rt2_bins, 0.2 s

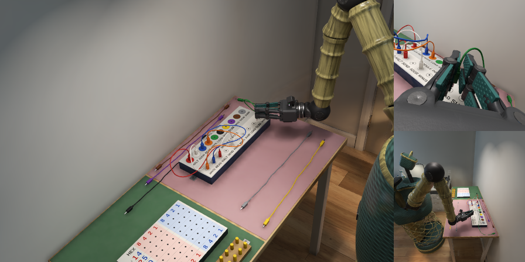R 649 -385 137, 96 27 -5, 27 -96 0, 10. Base. Camera 189 974 1270, 37 -67 -65, -90 -42 -9

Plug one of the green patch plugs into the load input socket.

0 142 132 117 129 124 128 255 128 128 128
